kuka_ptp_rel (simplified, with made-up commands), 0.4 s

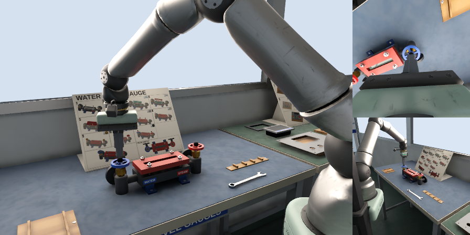R joints 8 38 -20 88 14 57 41, 577 -211 982, 0 0 -100, 95 30 0, 0. Torso joints 545. Camera 321 472 1262, 12 -96 -24, -99 -12 0

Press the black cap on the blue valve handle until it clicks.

PTP_REL {A1 0.08, A2 0.61, A3 0.17, A4 0.33, A5 0.22, A6 -0.91, A7 -0.14}
